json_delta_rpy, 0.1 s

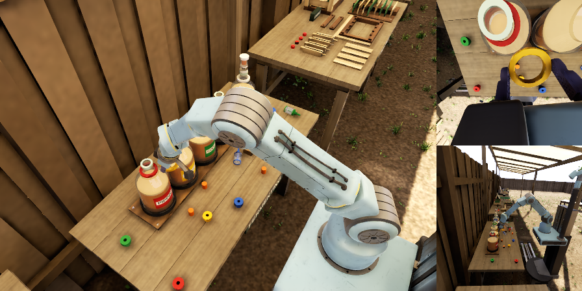R 660 90 264, 34 5 -94, 15 -99 0, 62. Base. Camera 146 491 1050, 39 -55 -74, -83 -56 -3

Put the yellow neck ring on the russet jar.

{"arm": {"position": {"x": 10.2, "y": -19.5, "z": 10.5}, "rotation": {"roll": 0.0, "pitch": 0.0, "yaw": -0.1}, "grip": 0.73}}
